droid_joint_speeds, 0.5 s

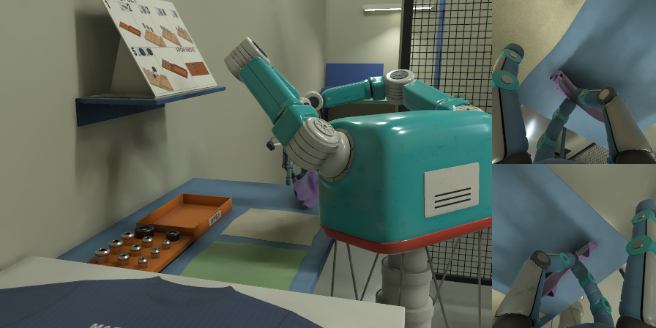R joints 109 38 -96 76 -67 78 20, 539 -109 101, 0 0 -100, -81 -58 0, 0, tips 0 -7 120, 85 0 117, 0 5 119, -75 0 122. L joints 130 36 -114 105 -53 56 108, 407 54 100, -1 -1 -100, 82 58 -1, 0, tips 0 7 121, 75 0 122, 0 -6 120, -75 0 122. Torso joints 313. Base. Camera -841 983 488, 84 -50 -22, -51 -86 -1

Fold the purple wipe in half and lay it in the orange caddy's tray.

[0.00, 0.00, 0.00, 0.00, 0.00, 0.00, 0.00, 1.00, 0.000, 0.000, 0.000, 0.000, 0.000, 0.000, 0.000, 0.000, 0.000, 0.000, 0.000, 0.000, 0.00, 0.00, 0.00, 0.00, 0.00, 0.00, 0.00, 1.00, 0.000, 0.000, 0.000, 0.000, 0.000, 0.000, 0.000, 0.000, 0.000, 0.000, 0.000, 0.000, 0.000, 0.000, 0.000, 0.000]
